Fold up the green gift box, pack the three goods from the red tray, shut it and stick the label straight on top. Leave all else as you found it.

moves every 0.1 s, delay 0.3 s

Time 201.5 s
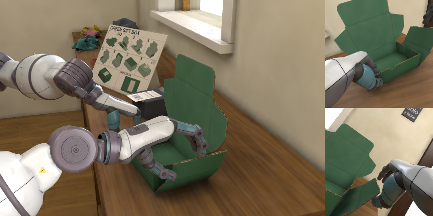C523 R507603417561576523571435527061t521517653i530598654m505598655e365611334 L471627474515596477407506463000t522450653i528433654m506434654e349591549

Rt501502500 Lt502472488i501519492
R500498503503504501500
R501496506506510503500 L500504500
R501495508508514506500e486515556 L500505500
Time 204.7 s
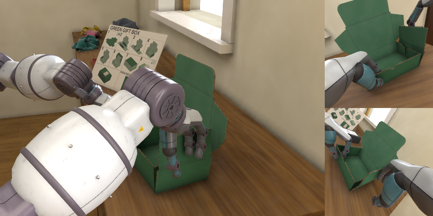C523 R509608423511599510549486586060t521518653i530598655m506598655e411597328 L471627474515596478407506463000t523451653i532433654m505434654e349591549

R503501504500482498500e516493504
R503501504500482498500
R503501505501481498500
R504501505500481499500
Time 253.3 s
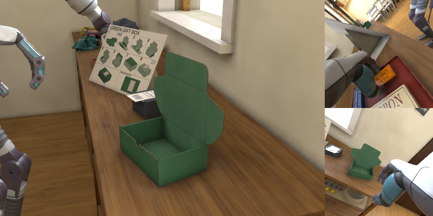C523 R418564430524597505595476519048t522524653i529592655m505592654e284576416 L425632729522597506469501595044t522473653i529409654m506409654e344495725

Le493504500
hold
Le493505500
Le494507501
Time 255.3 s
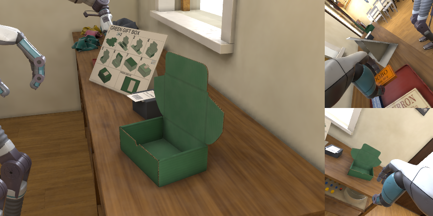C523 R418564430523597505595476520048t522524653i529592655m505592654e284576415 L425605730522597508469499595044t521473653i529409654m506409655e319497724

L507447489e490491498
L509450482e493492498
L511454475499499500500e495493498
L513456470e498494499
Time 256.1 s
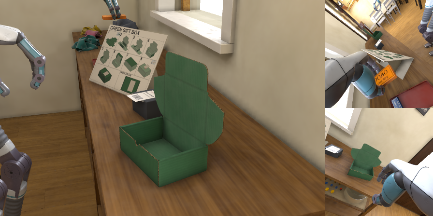C523 R418564430523597505595476520048t522524653i529592655m505592654e284576415 L432561716522597508468500595044t521473653i529409654m506409655e309489722

L517489448499498500500e515499503
L517491447e519500503
L517491447500499499500e520500503
L514498446e522502503
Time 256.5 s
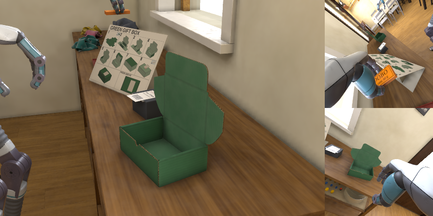C523 R418564431523597505595476520048t522524653i529592655m505592654e284576415 L440555695521597508466499594044t521473653i529409654m506409655e313487723

L512499446499499499500e524503502
L512501445e528503502
L512501445499499499500e530506502
L512500445e534508501
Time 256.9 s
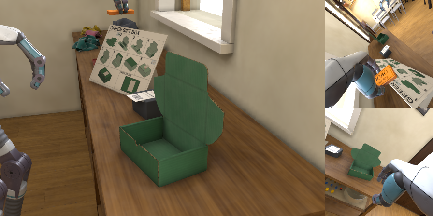C523 R418564430523597505595476520048t522524653i529592655m505592654e284576415 L447552672521597509464499593044t521473653i529409654m506409655e322488724

L512501445499499500500e538510500
L511501445499499500500e541512498
L512500446t503472492
L512500446500499499500
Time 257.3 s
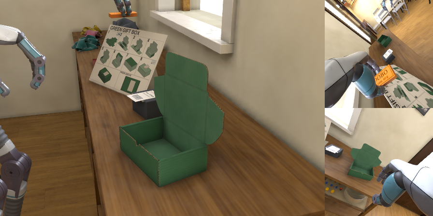C523 R418564431523597505595476520048t522524653i529592655m505592654e284576415 L451553652521597509463499593044t521473653i529409654m506409655e336490725

L510503445
L506508445499499500500
L502508456499499500500
L501504476
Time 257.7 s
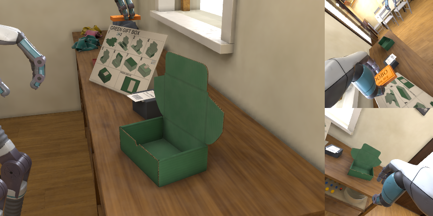C523 R418564431523597504595476520048t522524653i529592655m505592654e284576415 L457553626520597510461499592044t521473653i530409654m506409655e355496723

L499502491
L498501496
L499501496
L500502495
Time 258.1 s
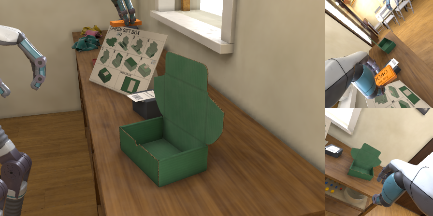C523 R418564430523597505595476520048t522524653i529592655m505592654e284576415 L459556611520598510460499591044t521473653i530409654m506409655e370503719

L501502494e504498499
L500502494
L500501495
L499503495
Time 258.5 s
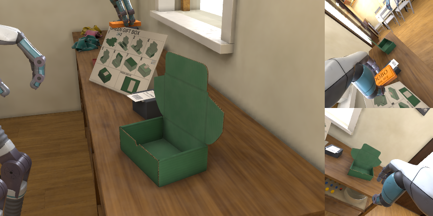C523 R418564431523597505595476520048t522524653i529592655m505592654e284576415 L458557609520597509460500592044t521473653i530409654m506409654e372503719

L500501495
L500501494
L500501494
L500501494
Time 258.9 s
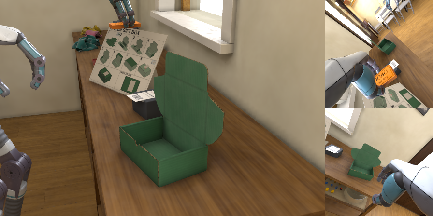C523 R418564431523597505595476520048t522524653i529592655m505592654e284576416 L458558607520597509460500592044t521473653i530409654m506409655e374503718

L500501495
L500501493e506508497
L500501492e507517496
L499502493e505522496
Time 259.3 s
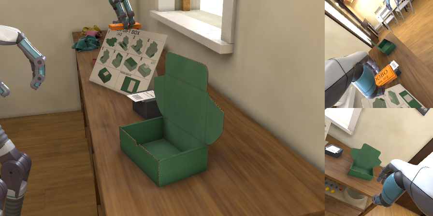C523 R418564430523597505595476520048t522524653i529592655m505592654e284576416 L458558604520597509460500592044t521473653i530409654m506409655e376504717

L500503496e503522497
L500501496500499499500e502524496
L500502492500500499500t504472493e506536491
L500501490e508545487
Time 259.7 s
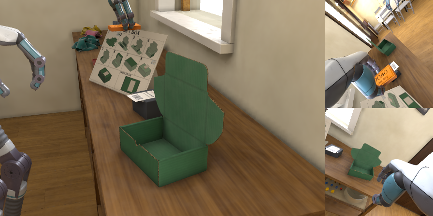C523 R418564430523597505595476520048t522524653i529592655m505592654e284576416 L458559601520597509460500592044t521473653i530409654m506409655e379510716

L500504493500499501500e505550485
L500503495e503540487
L499502494500499500500e505526489
L499502492e507519491
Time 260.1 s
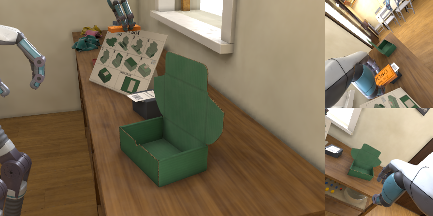C523 R418564430523597505595476519048t522524653i529592655m505592654e284576416 L458560598521597509460500592044t522474653i529409654m506409654e381524713

L500502491e507519489
L501502491e507521487
L500503491e507524486
L499503492e506524486
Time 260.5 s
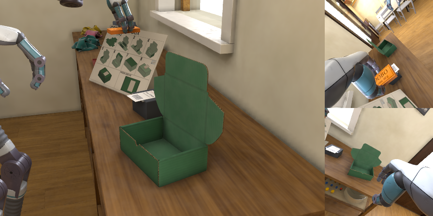C523 R418564431523597505595476520048t522524653i529592655m505592654e284576415 L458561595520598509459500591044t522474653i529409654m506409654e382537708

L500502492501499500500e507521486
L500501492e507519486
L500503489e507523483
L500506479t501471493e511540468
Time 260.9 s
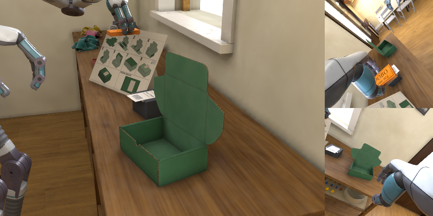C523 R418564430523597505595476520048t522524653i529592655m505592654e284576415 L458562592520597509459500591044t522474653i529409654m506409654e385547703

L500509469500499500500e516553452
L500511462e518555444
L500512456e518552437
L499514450501499499500e516547432
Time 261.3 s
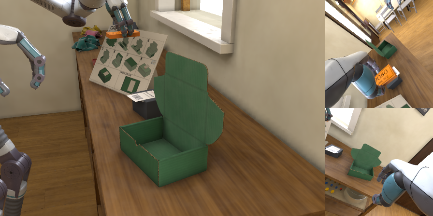C523 R418564431523597505595476520048t522524653i529592655m505592654e284575416 L458564585520598509458500591044t522474653i529410654m506409654e388558694

L499517447501498499500e512541434
L499519447e507534438
L499521448500499500500e503529443
L500522448e500524447
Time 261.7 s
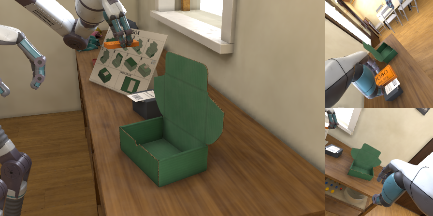C523 R418564430523597504595476520048t522524653i529592655m505592654e284576415 L458570566520598510457500590044t521474653i529410654m506409654e395581668

L500523448500499499500e498521450
L499523448500499499500e496519451
L499523448500499499500e494517453
L501522448500499499500e493514454
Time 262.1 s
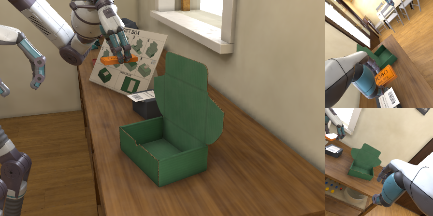C523 R418564430523597504595476520048t522524653i529592655m505592654e284576415 L458579544519598510455499589044t521474653i529410654m506409654e397593643

L505520449499499499500e496509456
L511517450499499499500e500505458
L519514451e508498460
L526510451500499499500
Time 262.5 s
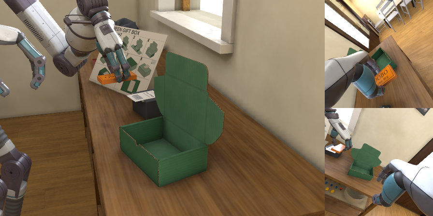C523 R418564430523597504595476520048t522524653i529592655m505592654e284576415 L459589523519597511453499588044t521474653i529410654m506409654e395600622

L529509452
L530508452499499499500
L529509453
L530508454499499499500e515484465
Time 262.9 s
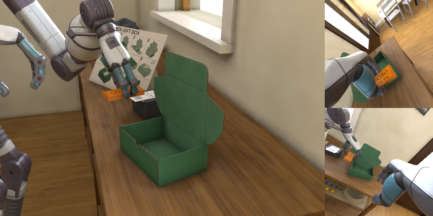C523 R418564431523597504595476520048t522524653i529592655m505592654e284576415 L467595502519597512452498587044t521474653i529410654m506409654e398600604

L531508453e518480467
L531508453e518478466
L531509453e516477465
L528508456498500500500e514476467
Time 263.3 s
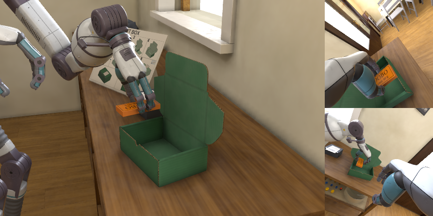C523 R418564430523597504595476520048t522524653i529592655m505592654e284576415 L480598482518598513450498587044t521474653i529410654m506409654e405593587

L518504472
hold
L501501501
hold
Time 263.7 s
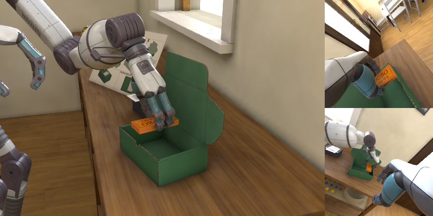C523 R418564430523597504595476520048t522524653i529592655m505592654e284576415 L492602464517598512450498587044t521474653i529410654m506409654e413583572

hold
hold
L506512504500500499500
L512523509500499499500
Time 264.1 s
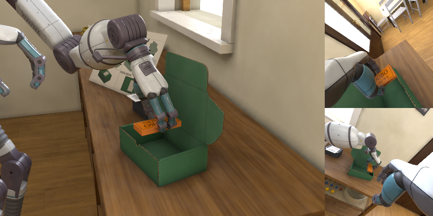C523 R418564431523597505595476520048t522524653i529592655m505592654e284576416 L493602463518598511450499587044t521474653i529410654m506409654e413581570

L515530512500498499500e501504511
L514527510e503502511
L509526506e500502508
L504527503e497504504
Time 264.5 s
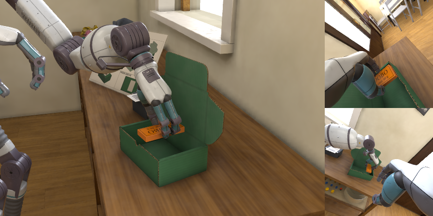C523 R418564430523597505595476520048t522524653i529592655m505592654e284576416 L496609465519598511449500586044t521474653i529410654m506409654e413583571

L502526501e497504503
L501526501e497504502
L501523501e497504502
L501521501e497503501
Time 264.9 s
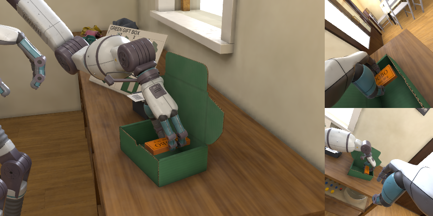C523 R418564430523597505595476520048t522524653i529592655m505592654e284576416 L500620468519597512448500586044t521474653i529410654m506409654e413584575

L500518501e498503501
L500512500
L500510500
L500508499
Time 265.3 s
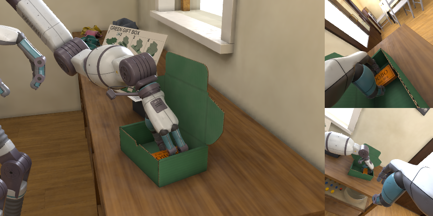C523 R418564431523597505595476520048t522524653i529592655m505592654e284576416 L500630468519597512448500586044t521474653i529410654m506409654e411585575

L500505499
hold
hold
Lt502478495i500514497m500508497
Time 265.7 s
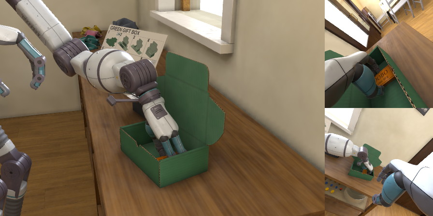C523 R418564430523597505595476520048t522524653i529592655m505592654e284576416 L500634468519597511448500586044t521474653i529410654m506409654e411586575

Lt501493499i500505499m500503499
Lt500501500i500499500m500499500
hold
Li500499500m500499500
Lt500499500i500499500m500499500
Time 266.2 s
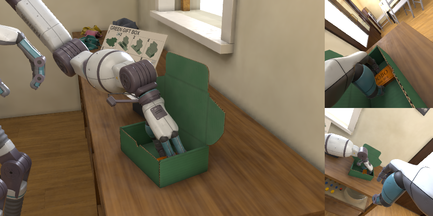C523 R418564430523597505595476520048t522524653i529592655m505592654e284576416 L500634468519597511449500586044t521474653i530410654m506409654e410586575

Lt500502500i500496500m500496500
Lt500506500i500493500m500493500
Li500492500m500493500
Lt500503500m500494500
Li500496500
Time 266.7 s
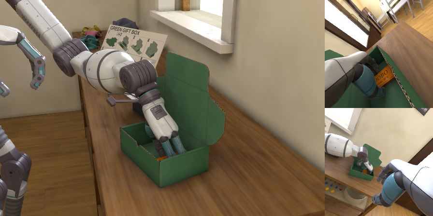C523 R418564431523597505595476520048t522524653i529592655m505592654e284576416 L500634468519597511449500586051t521478653i529406654m506406654e410586575

Lt500499500
Li501500501
Lm500501500
Li501502500
L500498500i500502500
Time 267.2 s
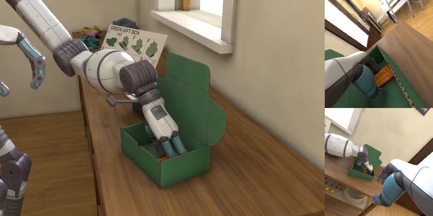C523 R418564430523597505595476520048t522524653i529592655m505592654e284576416 L500634468519597511448500586061t521481653i530399655m506399654e410586575

L500486500i500503500m500502500
L500471500m500503500
L497457499
L492451499e504495496
L487448495e502495491
L482449492500501501500e501496490
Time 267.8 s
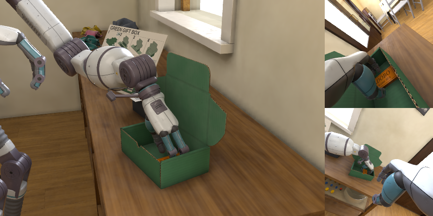C523 R418564430523597505595476520048t522524653i529592655m505592654e284576416 L500628468520597511449500586058t521481653i530402655m506402655e411585576

L479450493496503498500
L480449497492505495500
L481448501490506494500e502504517
L482449504489507493500e505502523
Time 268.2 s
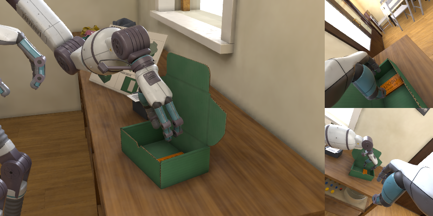C523 R418564431523597505595476520048t522524653i529592655m505592654e284576416 L495607466520598510449501586058t521481653i530403655m506403655e412583574

L484453512487506493500e500507528
L487458522485505493500e493514532
L493465534484502492500e486520539
L498471544483500491500e481522544
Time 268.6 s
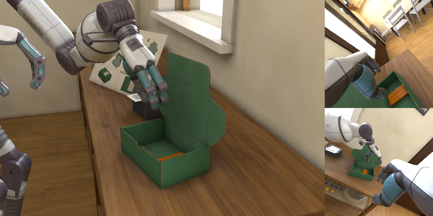C523 R418564431524597505595476520048t522524653i529592655m505592654e284576416 L487585465529596495458517589058t521481653i530403655m506403655e413585580

L502476550483498491500e476522547
L504479552484496490500e473521546
L505480552485495489500e469521540
L505482552486494489500e459525525
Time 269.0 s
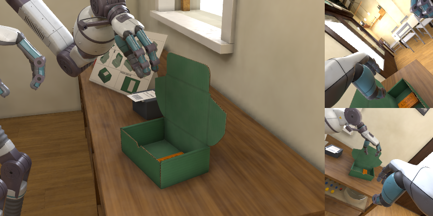C523 R418564430524597505595476520048t522524653i529592655m505592654e284576416 L484569477540588473465542584058t521481653i530403655m506403655e407593595

L504481553487494489500e456523518
L502480552488494488500e454522510
L501480552489493487500e457519510
L500482548490493488500e462515510
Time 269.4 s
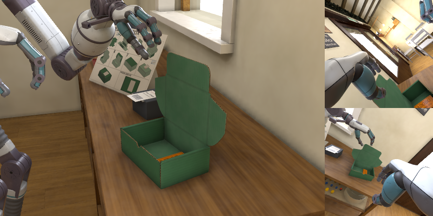C523 R418564431524597505595476520048t522524653i529592655m505592654e284576416 L486559498554573458468564570058t521481653i530403655m506403655e394602611

L500488531494495492500e477508507
Le490503502
hold
L501501499
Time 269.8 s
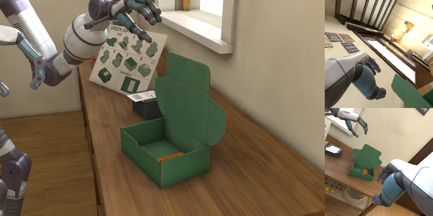C523 R418564431524597505595476520048t522524653i529592655m505592654e284576416 L486549518569555452475579555058t521481653i530403655m506403655e377610617

hold
L500500502
L500501503
L501503505
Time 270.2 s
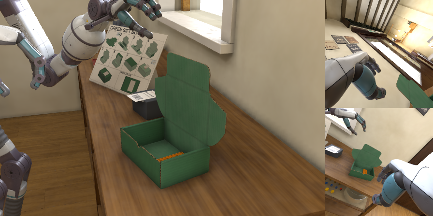C523 R418564430523597505595476520048t522524653i529592655m505592654e284576416 L487548521571552453476581554058t521481653i530403655m506403655e375610617

L502505508500500499500e495501506
L502506512e493501508
L502506515e492501510
L502507518499500499500e492501513
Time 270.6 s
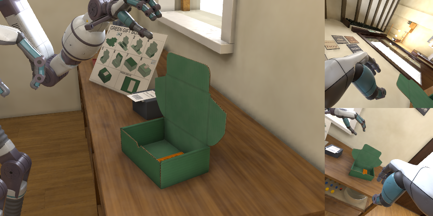C523 R418564430523597505595476520048t522524653i529592655m505592654e284576416 L487549522571552453476581554058t521481653i530403655m506403655e374610618

L503509521e490501516
L503510525500500498500e488501517
L504508528500500497500e487500519
L503511531499500498500e485500521
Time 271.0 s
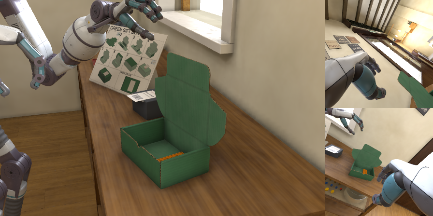C523 R418564430523597505595476520048t522524653i529592655m505592654e284576416 L488550527572551453477582553058t521481653i530403655m506403655e371611623

L503509535499499498500e485499523
L503508539499498497500e483498524
L503507542498497497500e482497526
L503507546498497497500e481496527
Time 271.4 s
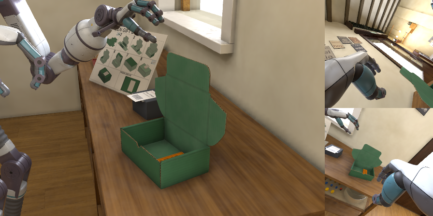C523 R418564430523597505595476520048t522524653i529592655m505592654e284576416 L489555540573548452480583553058t521481653i530403655m506403655e366611631

L503505550499496496500e480495528
L503502553499495495500e479493529
L503501556498494495500e478491530
L503499559498493496500e478490531
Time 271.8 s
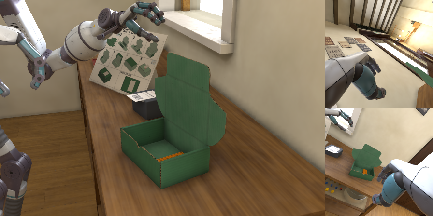C523 R418564430524597505595476520048t522524653i529592655m505592654e284576416 L490558558577544453482585550058t521481653i530403655m506403655e358610642

L502497561499492496500e478488531
L501495564499491495500e477487531
L501492566499490495500e477485531
L501491567499489496500e478483532
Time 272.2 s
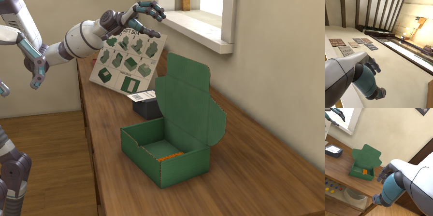C523 R418564430524597505595476520048t522524653i529592655m505592654e284576416 L492557582583537459484587546058t521481653i530403655m506403655e349606656

L500488568498488497500e478481531
L500489569498487498500e478480530
L499488569497486498500e478479528
L498489568497485499500e479478527
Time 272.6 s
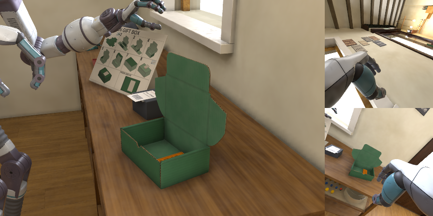C523 R418564430524597505595476520048t522524653i529592655m505592654e284576416 L492553610590531470484589543058t521481653i530403655m506403655e339599669

L498490568497485500500e480478526
L497490567498485501500
L497491568498484503500
L496491565498484504500e483474523
